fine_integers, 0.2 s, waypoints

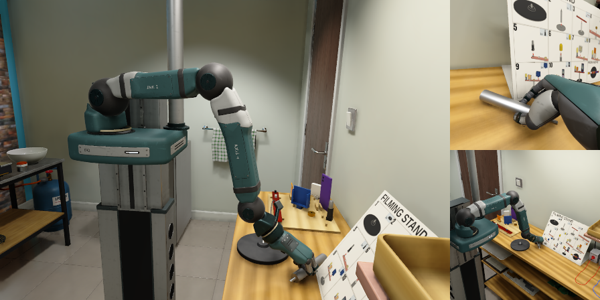R 160 603 17, -35 36 -87, 72 69 0, 10, tips 15 29 124, 17 64 125, 7 44 67. Base. Camera 881 432 511, -97 -9 -21, -10 99 2
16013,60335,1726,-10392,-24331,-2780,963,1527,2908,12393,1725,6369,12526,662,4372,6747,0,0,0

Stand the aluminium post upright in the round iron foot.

15937,60294,2303,-10370,-24327,-2775,0,1730,5010,11692,1917,4320,11789,661,4371,6520,-5,0,-1
